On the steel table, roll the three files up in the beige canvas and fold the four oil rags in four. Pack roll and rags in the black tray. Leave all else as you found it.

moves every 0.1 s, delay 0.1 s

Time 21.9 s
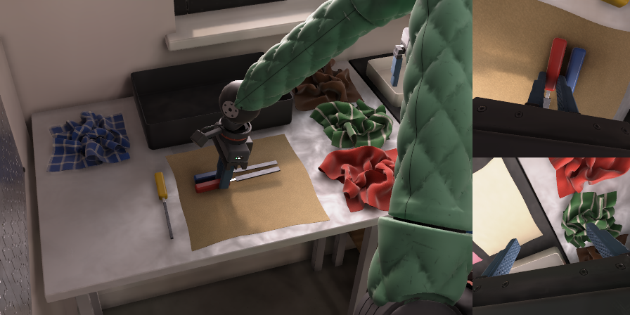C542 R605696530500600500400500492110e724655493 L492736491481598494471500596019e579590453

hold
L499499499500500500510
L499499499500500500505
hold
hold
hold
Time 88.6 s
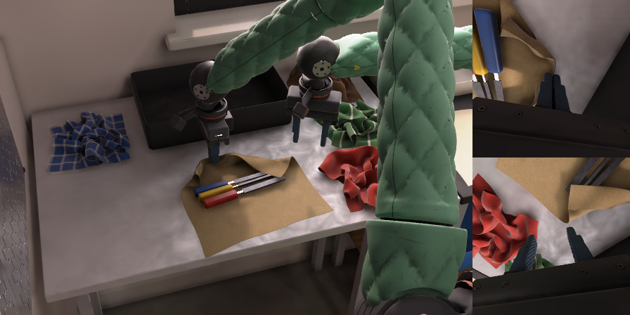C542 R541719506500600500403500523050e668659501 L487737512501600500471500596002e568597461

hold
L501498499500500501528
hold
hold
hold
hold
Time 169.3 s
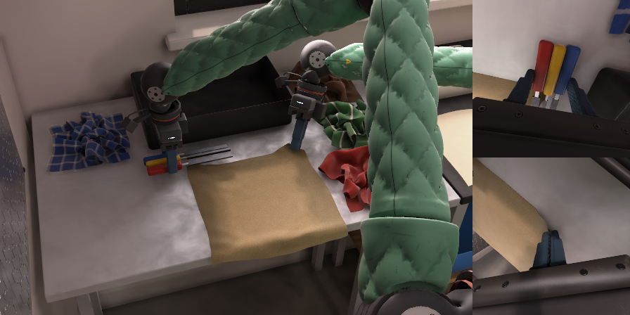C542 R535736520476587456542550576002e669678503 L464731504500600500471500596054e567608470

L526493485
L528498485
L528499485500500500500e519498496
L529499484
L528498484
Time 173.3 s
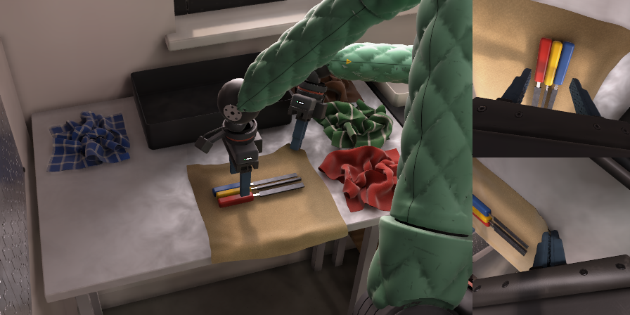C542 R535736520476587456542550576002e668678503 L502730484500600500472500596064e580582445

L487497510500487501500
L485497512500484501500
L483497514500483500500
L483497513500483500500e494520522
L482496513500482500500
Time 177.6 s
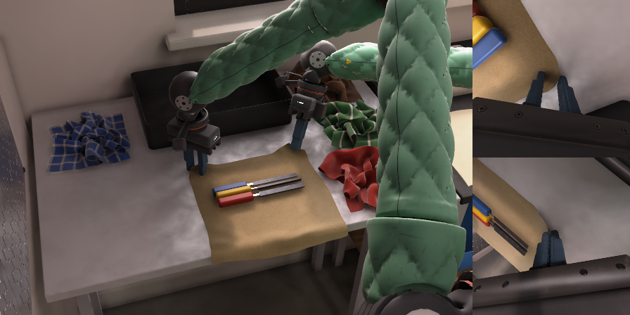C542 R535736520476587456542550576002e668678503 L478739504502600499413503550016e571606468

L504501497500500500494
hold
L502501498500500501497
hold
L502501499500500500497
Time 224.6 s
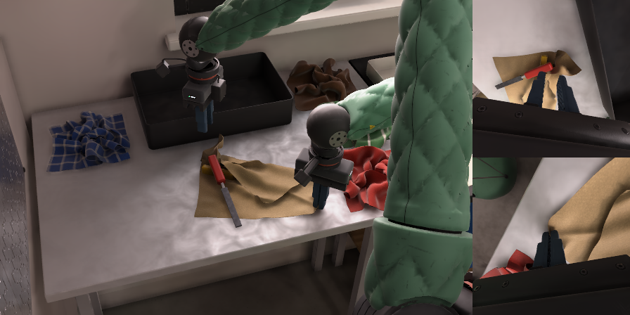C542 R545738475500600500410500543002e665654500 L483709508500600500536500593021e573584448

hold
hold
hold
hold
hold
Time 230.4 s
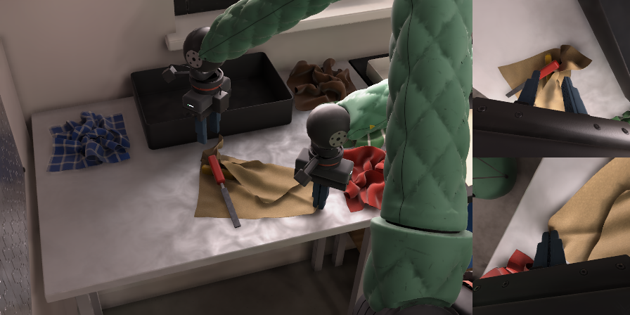C542 R545738475500600500410500543002e665654500 L485714503500600500561500579037e567579444

L507509489500518500500e499507508
L507509489500518500500e496506507
L506510488500518500500e496506508
L505510488500518500500e498507509
L506511488500518500500e494506507
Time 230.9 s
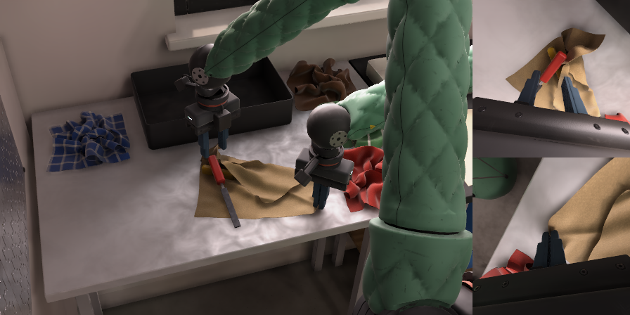C542 R545738475500600500410500543002e665654500 L488720497500600500584500554037e566579443

L506514488500518500500e489505506
L506517489500517500500e491508511
L504521492500511500500e495515519
L503523496500506500500e497520524
L502519498e498519522
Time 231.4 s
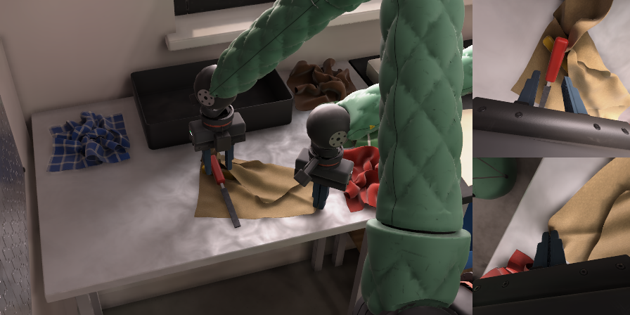C542 R545738475500600500410500543002e665654500 L490730492500600500596500530037e564582447

L501513499e498516518
L501505498
hold
hold
hold
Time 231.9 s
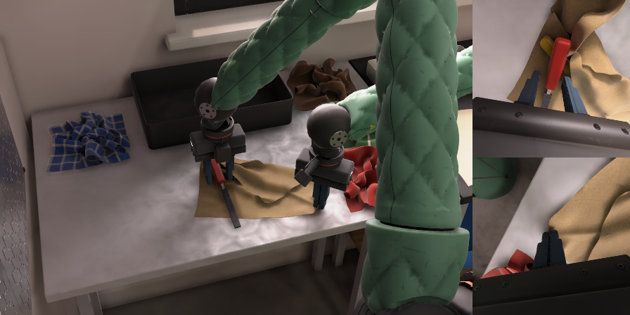C542 R545738475500600501410500543002e665654500 L490734492501600500596499528037e563583449

hold
L501503499
hold
hold
L500503499499500501494
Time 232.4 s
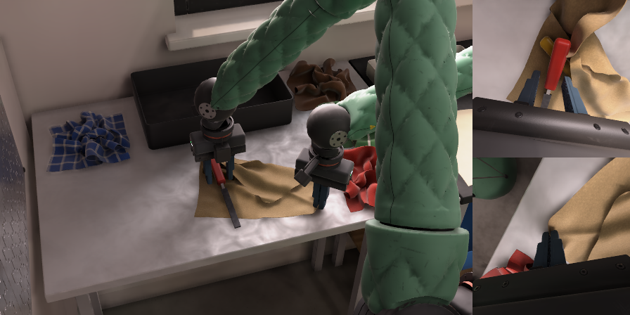C542 R545738475500600500410500543002e665655500 L491734492501600500596499528037e562583449

hold
hold
L501503498500499502500
L501503498500499502494
hold
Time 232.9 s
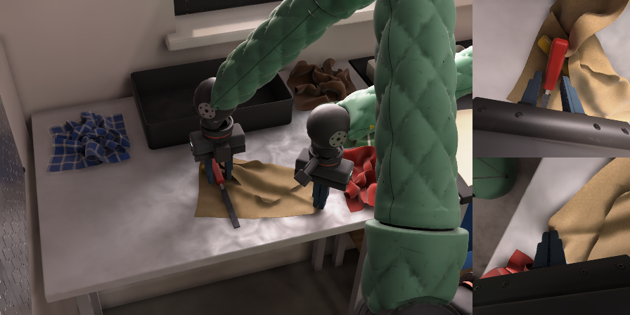C542 R545738475500600500410500543002e665655500 L491734492501600501596499529025e562583449

L500503499499500501494
hold
L500503499499500501494
hold
L500503498499499501494
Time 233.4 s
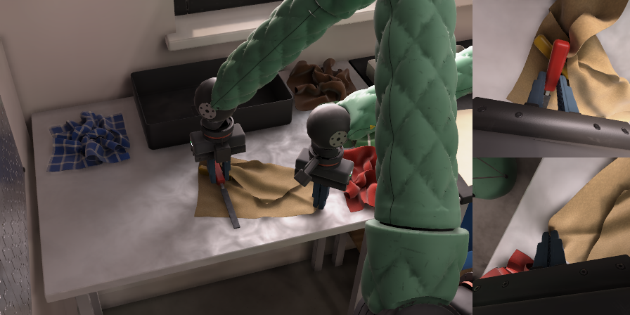C542 R545738475500600500410500543002e665655500 L491734492501600501596499528019e562583449

hold
hold
hold
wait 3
L500493498498500501500
L498482496496500501500
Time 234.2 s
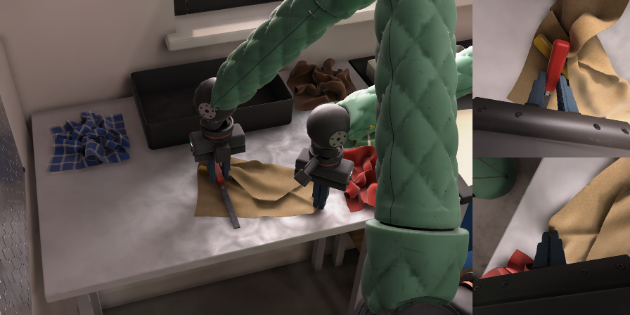C542 R545738475500600500410500543002e665655500 L490734492501600500596499529019e564584449

L490472493496500500500
L480468489496500500500
L468478487497500500500
L461491487
L456498487499500500500
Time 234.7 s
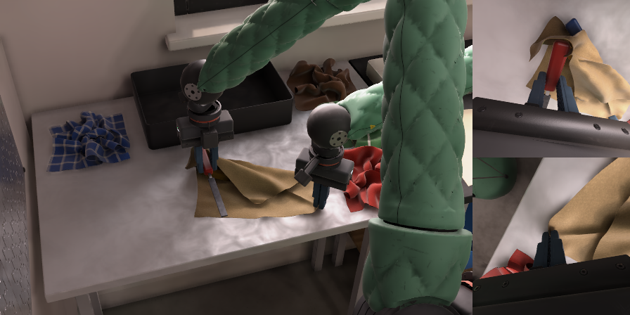C542 R545737475500600501410500543002e665654500 L480723488501600494596501528019e561582448

L456499487
L457498486
L458497486
L456496485499499501500
L456497486
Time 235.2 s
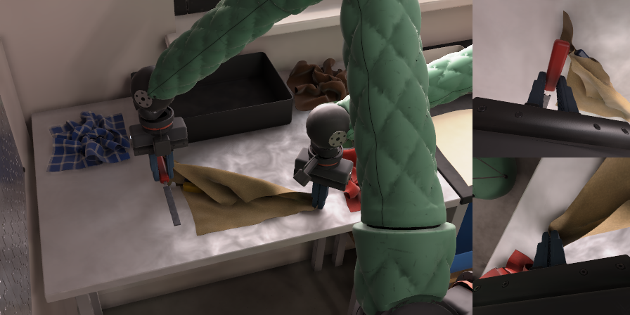C542 R545738475500600501410500543002e665654500 L456723481501600493596501528019e543584449

L457498487499500500500
L457499487
L459505487
L462511488e460520506
L473518492e465522508
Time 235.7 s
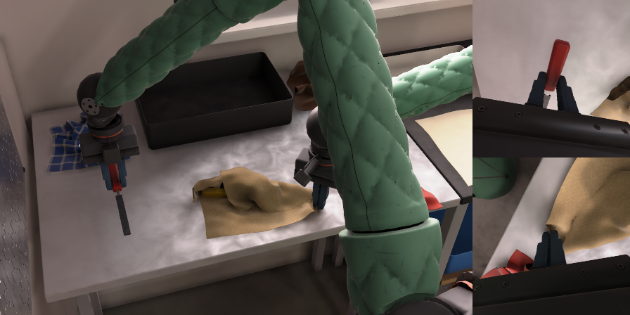C542 R545738475500600500410500543002e665654500 L432725475502600491596501529019e524590449

L483523494e472523511
L493521497e481521513
L499515499e487517511
L501506499
L502501498
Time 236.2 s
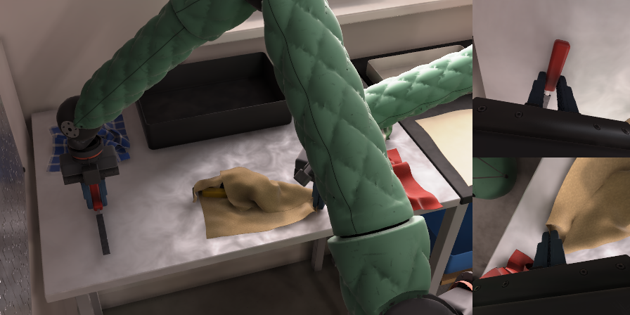C542 R545738475500600500410500543002e666654500 L426736473501600491596501529019e516595451

L501498498500500500500
L501498499
hold
hold
hold
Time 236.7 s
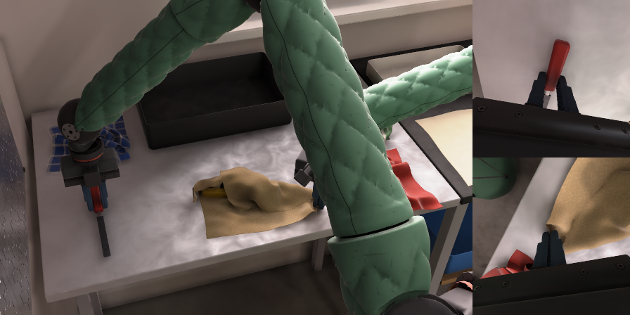C542 R545738475500600500410500543002e665654500 L426736473501600491596501529019e516595451

hold
L501498499500500500515
hold
hold
hold
hold
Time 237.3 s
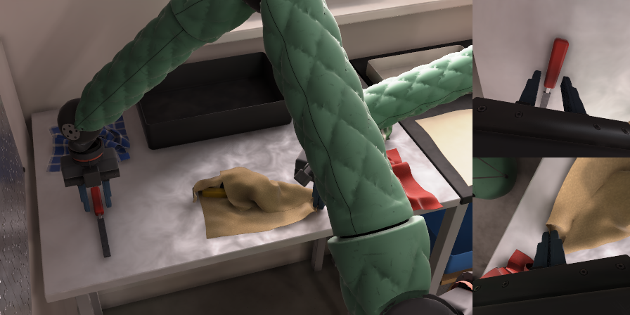C542 R545738475500600500410500543002e665654500 L426736473502600491596501529034e516595451

hold
hold
Le491505500
Le482499489
Le475495482
Le473495480
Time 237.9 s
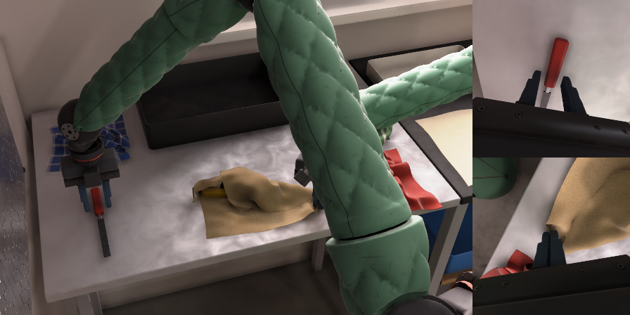C542 R545738475500600500410500543002e665654500 L426736473502600491596501529034e510592445

Le474497480
Le473499480
L502494500e478499483
L502483500501499500500e491496489
L504471500501497501500e506493495
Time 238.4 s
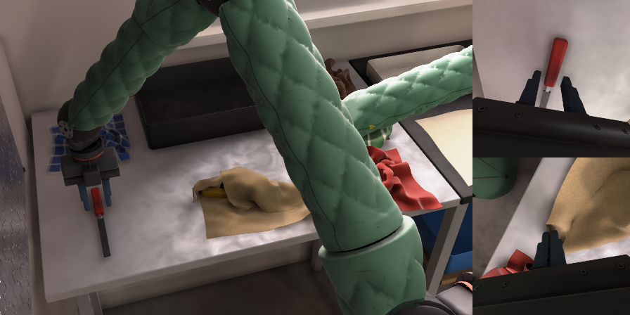C542 R545738475500600500410500543002e666654500 L426734473502600491596501529034e501586432

L510460502501493501500
L518457503502488501500
L525466504502484502500
L529478504502482502500
L530485504502482501500
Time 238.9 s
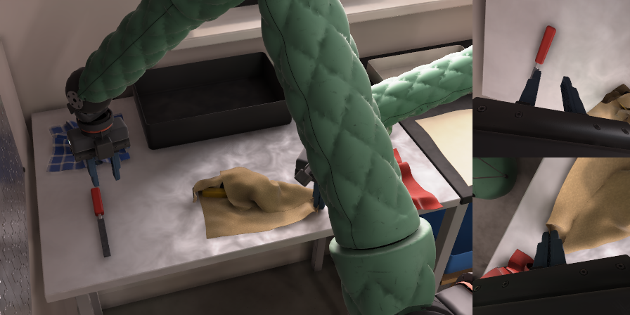C542 R545738475500600500410500543002e666654500 L436717475500600495586502550034e518576429

L530486505502481501500
L531486504502481501500
L531486504501481501500
L530487504501481501500e531501513
L530490504501481501500e530503513
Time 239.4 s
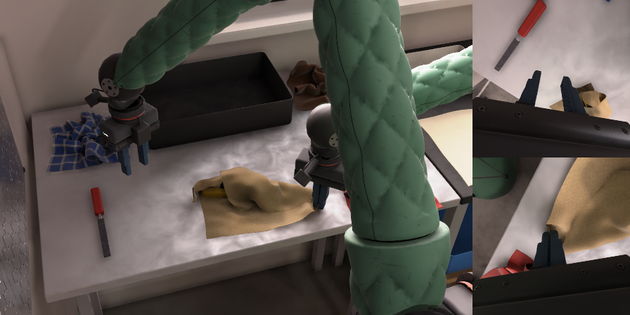C542 R545738475500600500410500543002e665654500 L451710478499600498564502577034e538573432

L529492503501481500500e531505515
L529493503501481500500
L529494504501481500500
L529496503501482500500
L529497503500481500500
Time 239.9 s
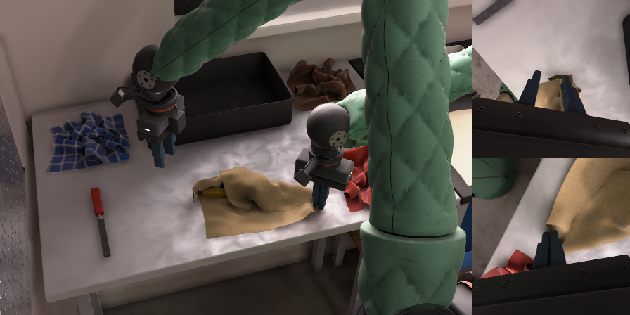C542 R545738475500600500410500543002e665654500 L466708480499600499533501594034e557573436

L528498503500481500500
L527498504500481500500e530513515
L526498503500482500500e528513513
L524498503500484500500e525512511
L521499502500487500500e515506506
